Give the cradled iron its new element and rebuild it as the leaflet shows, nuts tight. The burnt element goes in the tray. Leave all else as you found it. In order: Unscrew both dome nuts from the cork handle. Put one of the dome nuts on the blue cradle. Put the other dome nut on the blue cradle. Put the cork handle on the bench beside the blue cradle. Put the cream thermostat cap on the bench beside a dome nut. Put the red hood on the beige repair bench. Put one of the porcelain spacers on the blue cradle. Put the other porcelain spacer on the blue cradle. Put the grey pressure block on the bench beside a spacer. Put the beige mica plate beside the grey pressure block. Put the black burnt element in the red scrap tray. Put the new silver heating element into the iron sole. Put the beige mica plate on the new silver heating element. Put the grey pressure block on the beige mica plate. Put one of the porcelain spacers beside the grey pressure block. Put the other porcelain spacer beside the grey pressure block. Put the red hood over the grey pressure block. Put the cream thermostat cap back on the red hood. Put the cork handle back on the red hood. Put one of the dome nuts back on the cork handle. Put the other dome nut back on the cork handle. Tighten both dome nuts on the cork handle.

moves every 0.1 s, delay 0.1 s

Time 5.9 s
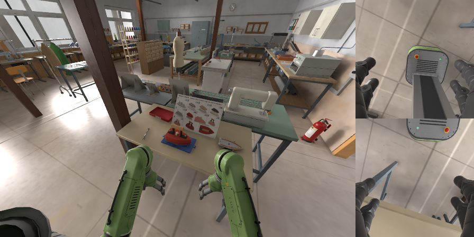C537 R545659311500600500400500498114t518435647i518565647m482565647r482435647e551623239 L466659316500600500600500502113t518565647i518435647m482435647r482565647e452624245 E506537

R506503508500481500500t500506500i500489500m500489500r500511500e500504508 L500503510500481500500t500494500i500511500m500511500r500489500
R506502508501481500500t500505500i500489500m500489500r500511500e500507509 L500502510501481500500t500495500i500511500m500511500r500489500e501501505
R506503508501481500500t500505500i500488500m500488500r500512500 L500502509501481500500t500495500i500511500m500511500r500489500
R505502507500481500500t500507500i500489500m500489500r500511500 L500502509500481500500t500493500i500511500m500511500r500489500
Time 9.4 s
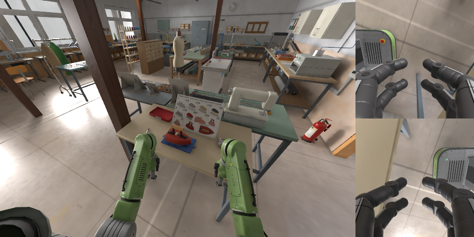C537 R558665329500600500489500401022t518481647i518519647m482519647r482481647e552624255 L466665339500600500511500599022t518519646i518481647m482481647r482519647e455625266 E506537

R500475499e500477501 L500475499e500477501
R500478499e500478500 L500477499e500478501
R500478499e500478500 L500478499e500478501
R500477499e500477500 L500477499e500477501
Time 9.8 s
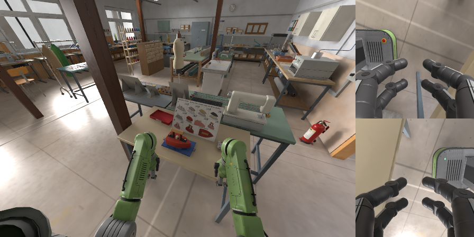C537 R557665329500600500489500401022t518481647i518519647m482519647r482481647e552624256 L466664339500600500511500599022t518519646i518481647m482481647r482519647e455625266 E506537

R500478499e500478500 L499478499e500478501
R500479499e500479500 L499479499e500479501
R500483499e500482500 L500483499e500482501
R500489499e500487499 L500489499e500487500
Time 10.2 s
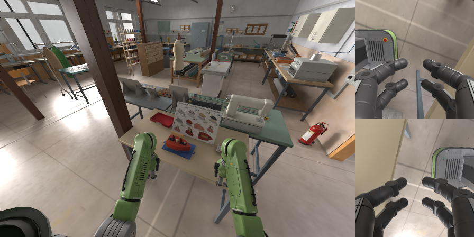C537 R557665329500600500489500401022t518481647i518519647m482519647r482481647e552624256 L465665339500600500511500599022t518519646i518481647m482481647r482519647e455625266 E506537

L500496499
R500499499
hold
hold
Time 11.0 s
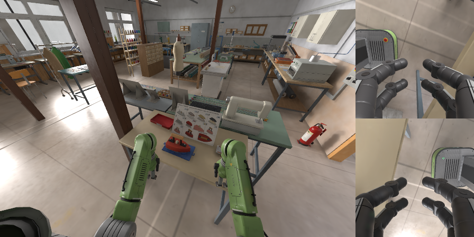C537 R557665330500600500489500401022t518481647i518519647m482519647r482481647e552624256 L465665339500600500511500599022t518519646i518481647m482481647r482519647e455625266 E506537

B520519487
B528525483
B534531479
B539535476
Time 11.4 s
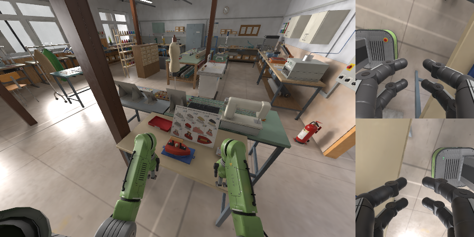C537 R557665330500600500489500401022t518481647i518519647m482519647r482481647e552624256 L465665340500600501511499599022t518519646i518481647m482481647r482519647e455626265 E506537

B543539473
B547542471
B550544469
B552545468
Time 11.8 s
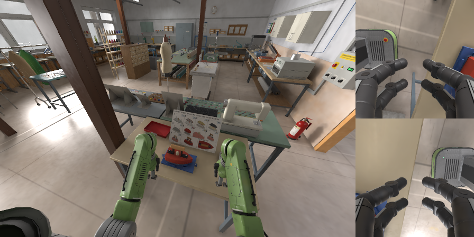C537 R558665330500600500489500401022t518481647i518519647m482519647r482481647e554624254 L466665339500600500511500599022t518519646i518481647m482481647r482519647e457625263 E506537

B553546467
B553547467
B551545468
B549543470
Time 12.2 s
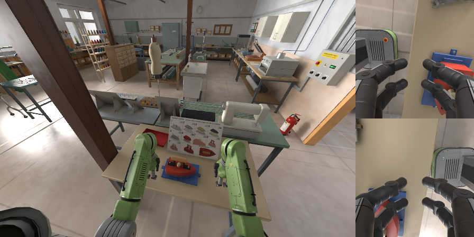C537 R558666329500600499489499401022t518481647i518519647m482519647r482481647e554624253 L466666339500600500511500599022t518519646i518481647m482481647r482519647e457625262 E506537

B545540472
B541537474
B535532478
B530527482
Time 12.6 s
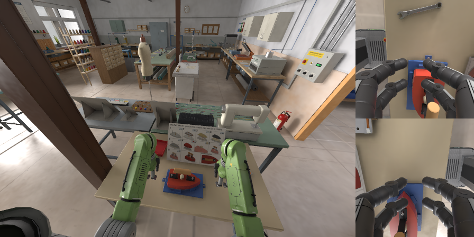C537 R558666329500600499489499401022t518481647i518519647m482519647r482481647e554624253 L466666338500600500511500599022t518519646i518481647m482481647r482519647e457625262 E506537

B524522485
B517515489
B509508494
hold
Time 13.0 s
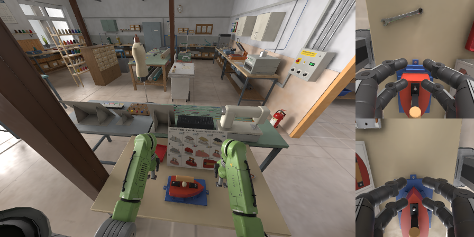C537 R558666328500600499489499401022t518481647i518519647m482519647r482481647e554624253 L466666338500600500511500599022t518519646i518481647m482481647r482519647e457625263 E506537

hold
hold
hold
hold
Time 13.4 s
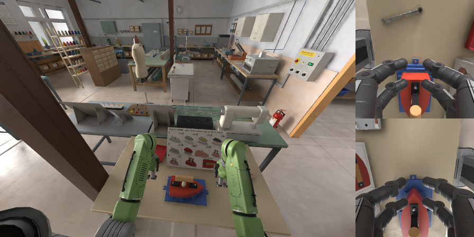C537 R557665330500600500489500401022t518481647i518519647m482519647r482481647e552624256 L465665339500600500511500599022t518519646i518481647m482481647r482519647e455625266 E506537

hold
hold
hold
hold
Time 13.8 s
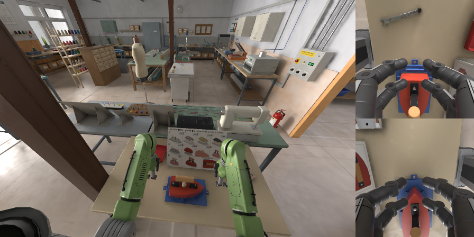C537 R558666329500600499489499401022t518481647i518519647m482519647r482481647e553624255 L466666339500600500511500599022t518519646i518481647m482481647r482519647e456625265 E506537

E500501
E496514
E489540
E482568
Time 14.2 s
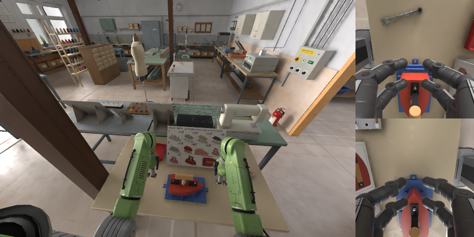C538 R557665330500600500490500401022t518481647i518519647m482519647r482481647e552623256 L465665339500600500510500600022t518519646i518481647m482481647r482519647e455625266 E506539

E478584
E480576
E487550
hold
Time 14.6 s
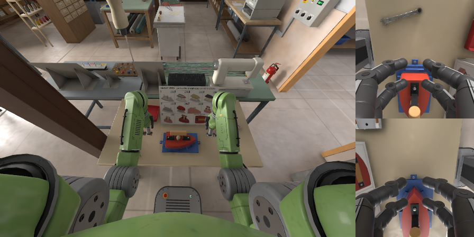C557 R548659337500600499498499400022t518481647i518519647m482519647r482481647e550617263 L456659338500600500501500600022t518519646i518481647m482481647r482519647e452619264 E501557

hold
hold
hold
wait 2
R483512499501507502500 L517512500500507497500
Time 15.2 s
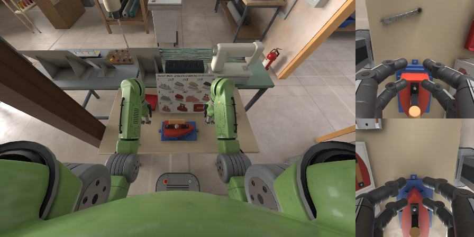C560 R547658338500600499500499400022t518481647i518519647m482519647r482481647e549616264 L454658338500600500500500600022t518519646i518481647m482481647r482519647e452618264 E500560

R466524498501514505500 L534524502499514495500
R458529498501517506500 L540529504499517494500
R459528499502517506500t500501500i500499500m500499500r500501500 L539529504499517494500m500501500r500499500
R465527498502517505500 L535528503500518495500t500496499i500506498m500506498r500494498
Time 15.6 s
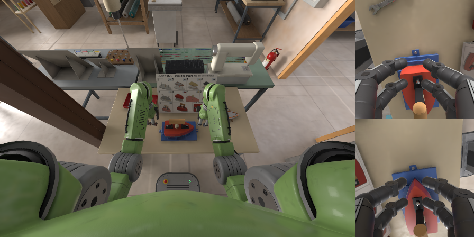C560 R535667338495600501483500401022t518481647i518519647m482519647r482481647e548624264 L466666340505600498516501599022t518519646i518481647m482481647r482519647e454623267 E500560

R473524497501518504500 L527525502500518496500t500499500i500501500m500501500r500499500
R481522496501518503500 L519522501500518497500m500499500r500501500
R487520496501517502500 L513520501501517499500
R493517497501511501500 L507518501501511499500
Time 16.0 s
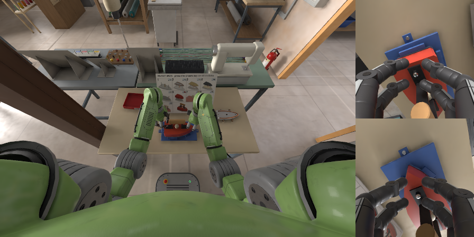C560 R523678337491599504459500409020t518482647i518518647m482518646r482482646e546632261 L478678341510599494542501591018t518518646i518483646m482483646r482517646e456627269 E500560

R497514498 L502515500501505499500
R499509499500501500500 L500509499
hold
hold
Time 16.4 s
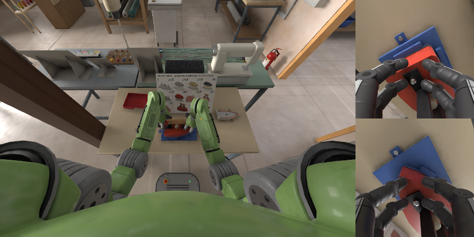C560 R521684337491599505450500414020t518482647i518518647m482518646r482482646e546635260 L480684341510599494551500586020t518518646i518482646m482482646r482518646e457629270 E500560

hold
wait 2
R500499498
hold
hold
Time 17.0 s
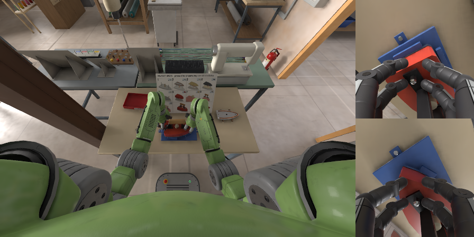C560 R521684337491599505450500414020t518482647i518518647m482518646r482482646e546635260 L480684341510599494551500586020t518518646i518482646m482482646r482518646e457629270 E500560

hold
R498499500501499500500t500501500i500498500m500499500r500501500 L498500499500499500500i500501500m500501500r500499500
R497500500501498500500t500507498i500490497m500490497r500510497 L496500499500498500500t500493498i500511497m500511497r500489497
R498502500500498500500t500502500i500498500m500498500r500502500 L496502499t500498500i500502500m500502500r500498500
R499503499t500506498i500492497m500492497r500508497 L498503499t500495499i500507498m500507498r500493498
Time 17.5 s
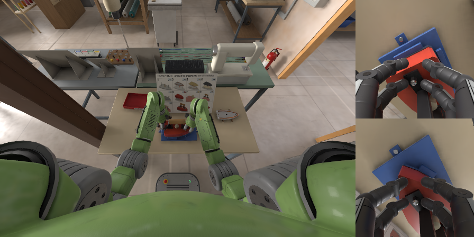C560 R520684337491599506451501413015t518484646i518516646m482516646r482484646e546636260 L479684341510599494550500587016t518517646i518485646m482484646r482516646e456629270 E500560

R500502499t500514494i500480491m500480491r500520491 L500502499t500487494i500519491m500519491r500481491
Rt500525486i500465478m500466479r500534479 Lt500475487i500534479m500533480r500467480
Rt500526484i500465475m500461473r500539473 Lt500474483i500535474m500538472r500461472
Rt500518489i500475483m500468480r500532480 Lt500483490i500524484m500532480r500468480
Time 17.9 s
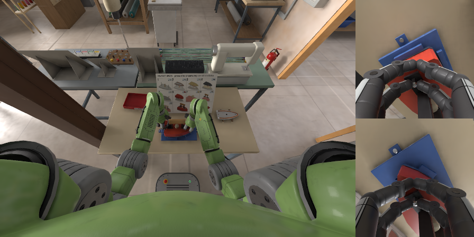C560 R520685337490599506452500412000t518493643i518504642m482510644r482490644e546636260 L479685341510599494550500587000t518507643i518497641m482490644r482510644e456629270 E500560

Rt500511493i500484490m500476487r500523487 Lt500490494i500515491m500524488r500476488
Rt500504497i500493496m500485493r500514494 Lt500496498i500506497m500515494r500485494
Rt500497500i500503501m500494498r500505499 Lt500503500i500496501m500505498r500494498
Rt500493502i500510503m500501501r500498501 Lt500508502i500489504m500499501r500501501
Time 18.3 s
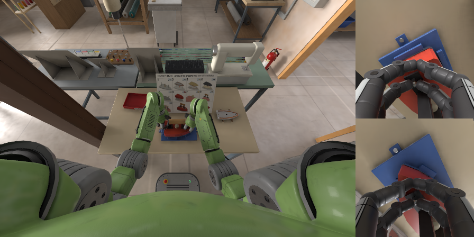C560 R520684337490599506452500412000t518493643i518503642m482510644r482491644e546636261 L479685342510599494550500587000t518508643i518497641m482490644r482510644e456629270 E500560

Ri500509504
Rt500499501i500502501m500495499r500504499 Lt500499500i500501500m500507498r500493498
Rt500503499i500496499m500494498r500506498 Lt500483492i500523487m500525487r500476487
Rt500505498i500493497m500492497r500507497 Lt500472484i500537474m500538474r500462474
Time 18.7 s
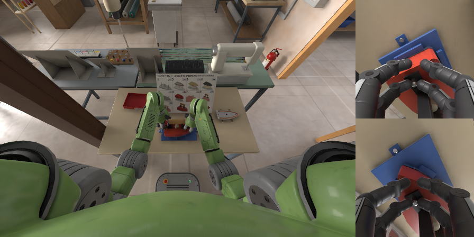C560 R520685337490599506452500412009t518487645i518511645m482512645r482489645e546636261 L479685342510599495550500587010t518514645i518489645m482489645r482511645e456629270 E500560

Rt500505499i500494498m500491497r500508497 Lm500538472r500461472
Rt500504499i500495498m500490496r500510496 Lt500484491i500522486m500532480r500468480
Rt500504499i500495498m500489496r500511496 Lt500491495i500513492m500524487r500476487
Rt500501499i500498499m500492497r500508497 Lt500498498i500504497m500515493r500486493
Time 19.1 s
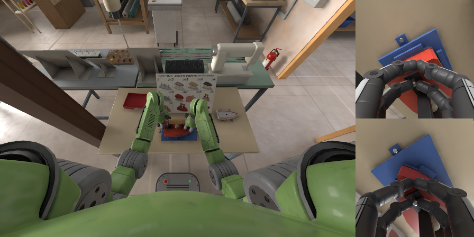C560 R520685337490599506452500412000t518492643i518505643m482511645r482489644e546636261 L479684342511599495550499587000t518507642i518497640m482491643r482509644e456629270 E500560

Rt500496502i500506503m500500501r500500501 Lt500505501i500495502m500505498r500495498
Lt500510503i500488505m500498501r500502501
Rt500502500i500498499m500492497r500507497 Lt500508503
Rt500511495i500484492m500482491r500518491 Lt500501501i500498501m500504499r500495499
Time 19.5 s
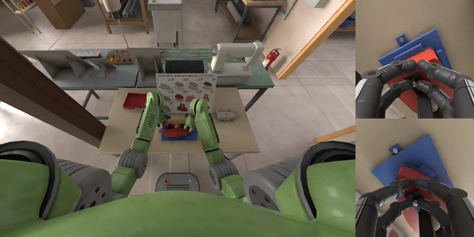C560 R520684337490599506452500412004t518489645i518509645m482511645r482489645e546636261 L479685342511599494550500587004t518512643i518493642m482489644r482511644e456629270 E500560

Rt500512494i500483491m500481490r500519490 Lt500495499i500505498m500507498r500493498
Rt500511495i500485492m500479490r500521490 Lt500494498i500508497m500508497r500492497
Rt500504499i500494498m500488496r500512496 Lt500495499i500507498m500509497r500491497
Rt500496501i500504502m500498500r500502500 Lt500496499i500506498m500510496r500490496
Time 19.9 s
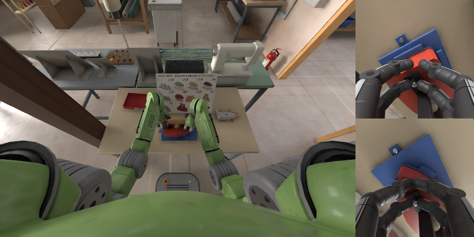C560 R520685337490599506452500412000t518493643i518504642m482510644r482490644e546636260 L479685342510599494550500587004t518512644i518492643m482489644r482511644e456629270 E500560

Rt500495502i500506503m500499501r500501501 Lt500496499i500505498m500511496r500489496
Ri500505502m500498500r500501500 Lt500496499i500505498m500512495r500488495
Rt500510495i500487493m500482491r500518491 Lt500498500i500502500m500509497r500491497
R500502499t500519490i500475485m500471484r500528484 Lt500505502i500493503m500499500r500501500
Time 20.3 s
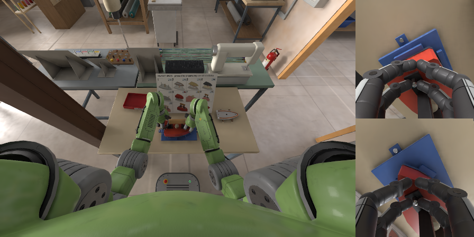C560 R520684337490599506452500412004t518489645i518509645m482511645r482489645e546636261 L479685342510599494550500587000t518509643i518496642m482490644r482511644e456629270 E500560

Rt500518490i500476485m500471483r500529483 Lm500499501r500501501
Rt500509495i500487493m500479490r500520490 Lt500499499i500501499m500507497r500493497
Rt500502499i500497499m500489496r500511496 Lt500488495i500516492m500519491r500481491
Rt500495502i500507503m500498500r500501500 Lt500487494i500518491m500520490r500480490
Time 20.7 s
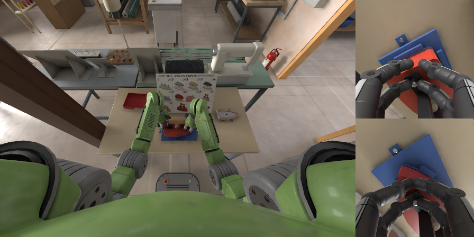C560 R520685337490599506452500412000t518493643i518504642m482510644r482490644e546636261 L479685342510599494550500587005t518512645i518491644m482489644r482511645e456629270 E500560

Rt500494502i500507503m500499500r500501500 Lt500489495i500515492m500521490r500479490
Rt500496501r500501500 Lt500497499i500505498m500513495r500487495
Rt500510495i500486493m500482492r500518492 Lt500504502i500495503m500503500r500497500
Rt500523487i500469479m500466479r500533479 Lt500506502i500492503m500500501r500500501
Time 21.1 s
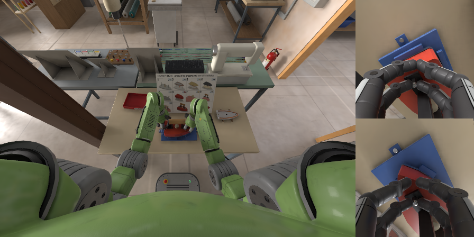C560 R520684337490599506452500412006t518488645i518510645m482511645r482489645e546636261 L479685342510599494550500587000t518508643i518496642m482490644r482510644e456629270 E500560

Rt500524486i500468477m500463475r500536475
Rt500515492i500479487m500471483r500529483 Lt500491495i500512493m500517492r500483492
Rt500508496i500488494m500479490r500520490 Lt500480490i500527484m500529484r500471484
Rt500501499i500497499m500489496r500510496 Lm500529483r500470483
